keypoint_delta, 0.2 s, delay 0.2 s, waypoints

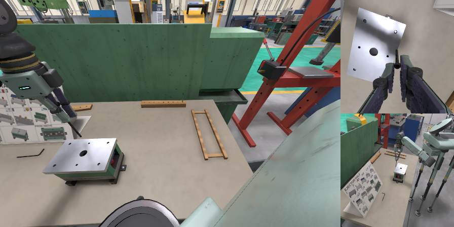R -327 244 257, 0 100 0, -35 -1 94, 9. Base. Camera 504, 0 67 74, 100 0 0

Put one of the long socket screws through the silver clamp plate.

R522510482498500504502500496 B500500500
